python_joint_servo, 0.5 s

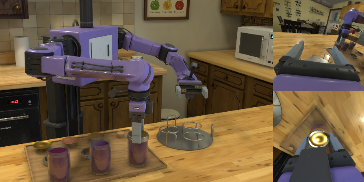R joints 98 67 80 86 60 106 146, 534 -420 1031, 0 0 -100, 33 -95 0, 70. L joints 74 28 88 84 44 -16 41, 615 -96 1094, 41 -91 0, -91 -41 0, 94. Torso joints 824. Camera 969 -1311 1471, -43 86 -28, 89 45 1
right.servo_j([1.704, 1.169, 1.398, 1.507, 1.039, 1.850, 2.556])
right.gripper.move(0.070)
left.servo_j([1.299, 0.482, 1.529, 1.460, 0.762, -0.275, 0.709])
left.gripper.move(0.094)
torso.move(0.824)

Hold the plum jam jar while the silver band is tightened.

right.servo_j([1.791, 1.128, 1.381, 1.509, 1.038, 1.925, 2.294])
right.gripper.move(0.056)
left.servo_j([1.297, 0.489, 1.532, 1.468, 0.761, -0.274, 0.706])
